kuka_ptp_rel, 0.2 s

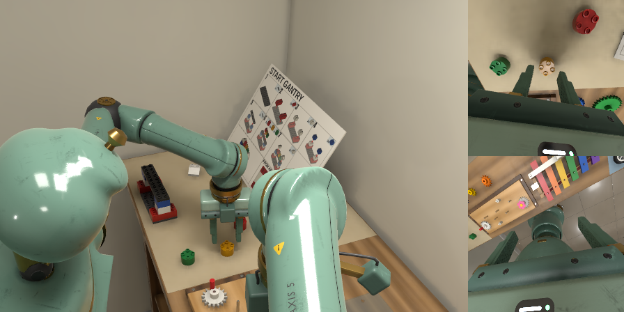R joints 138 27 -85 105 -99 126 -141, 403 -83 319, 0 0 -100, 0 -100 0, 110. L joints 84 91 -77 125 117 -100 155, 382 416 50, 1 -1 -100, 100 -1 1, 44. Torso joints 215. Base. Camera 304 -441 821, 9 84 -54, 99 -10 1

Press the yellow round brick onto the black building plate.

L: PTP_REL {A1 -2.17, A2 -0.59, A3 -1.67, A4 -1.04, A5 -4.04, A6 4.16, A7 -2.00}
